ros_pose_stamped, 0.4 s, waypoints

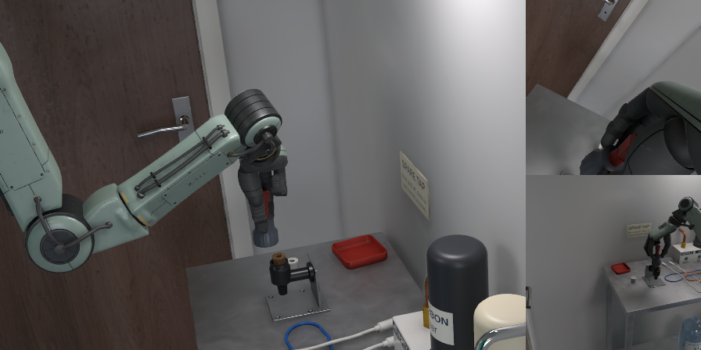R 463 187 180, 0 0 -100, 10 100 0, 26, tips 19 33 148, 31 78 150, 8 80 150, -14 52 68. Camera 467 -1144 821, 1 92 -39, 99 -6 -12
pose: {position: {x: 0.4632, y: 0.1871, z: 0.1797}, orientation: {x: -0.050, y: -0.999, z: -0.001, w: 0.001}}
gripper: {position: 0.0264}
thumb: {thumb_x: 0.0185, thumb_y: 0.0332, thumb_z: 0.1483}
index: {index_x: 0.0308, index_y: 0.0776, index_z: 0.1498}
middle: {middle_x: 0.0084, middle_y: 0.0799, middle_z: 0.1501}
ring: {ring_x: -0.0139, ring_y: 0.0519, ring_z: 0.0676}

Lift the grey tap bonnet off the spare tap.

pose: {position: {x: 0.4198, y: 0.2212, z: 0.1636}, orientation: {x: -0.201, y: -0.980, z: -0.003, w: 0.000}}
gripper: {position: 0.0116}
thumb: {thumb_x: 0.0205, thumb_y: 0.0522, thumb_z: 0.1434}
index: {index_x: 0.0297, index_y: 0.0704, index_z: 0.1473}
middle: {middle_x: 0.0082, middle_y: 0.0706, middle_z: 0.1466}
ring: {ring_x: -0.0138, ring_y: 0.0520, ring_z: 0.0676}
